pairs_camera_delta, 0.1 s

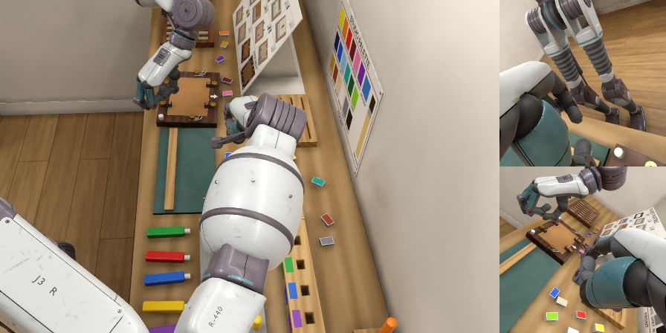R -15 -49 1069, -7 53 85, -19 -84 51, 0, tips 44 96 117, 40 136 149, 7 50 80. L -232 -165 1286, -4 65 76, 65 -56 51, 13, tips 24 -35 134, 26 -82 135, 9 -54 92. Base. Camera 988, 4 -64 -76

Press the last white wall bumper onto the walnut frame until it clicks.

R: position x=+0 y=+0 z=+0 thumb thumb_x=+0 thumb_y=+0 thumb_z=+0 index index_x=+0 index_y=+0 index_z=+0 middle middle_x=+0 middle_y=+0 middle_z=+0 | L: position x=-9 y=-9 z=-48 rotation rx=-0.1 ry=-0.2 rz=+0.2 grip=+14 thumb thumb_x=-1 thumb_y=+11 thumb_z=+1 index index_x=-2 index_y=-10 index_z=+0 middle middle_x=+0 middle_y=+0 middle_z=+0 | base forward=+0 left=+0 turn_left=+0.0
